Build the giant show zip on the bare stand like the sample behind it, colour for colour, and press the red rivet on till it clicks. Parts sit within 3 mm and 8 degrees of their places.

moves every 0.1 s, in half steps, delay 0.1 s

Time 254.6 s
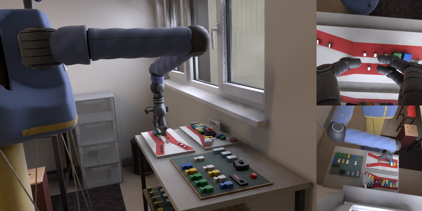C512 R497622617501600501475499597039t500468659i515530661m485530660e533497531

R526498390e519488356
R526498390e513494351
R526500390e504494351
R527502389e497492350
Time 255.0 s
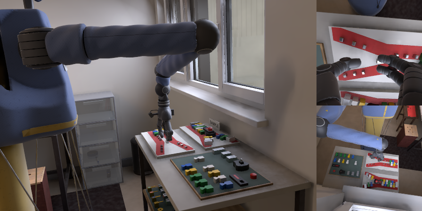C512 R503621593500600501475499597039t500468659i515530661m485530660e537494506

R527502389
R526500390
R526502390e474500348
R526504390e468496353
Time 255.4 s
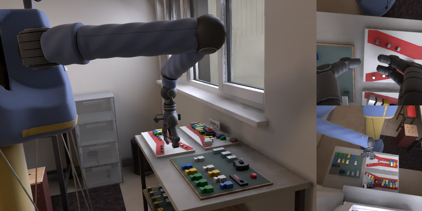C512 R509621567500600501475499597039t500468659i515530661m485530660e535493479

R527502391e459500347
R528502390e452500352
R527506389e443504349
R527504391e436504354
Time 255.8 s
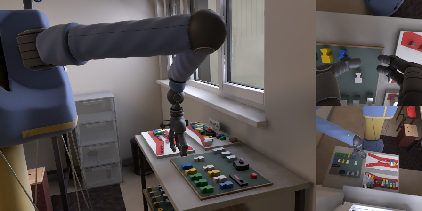C512 R516622543500600501475499597039t500468659i515530661m485530660e529491452

R524510392e433506364
R526506393
R526506393
R522508403
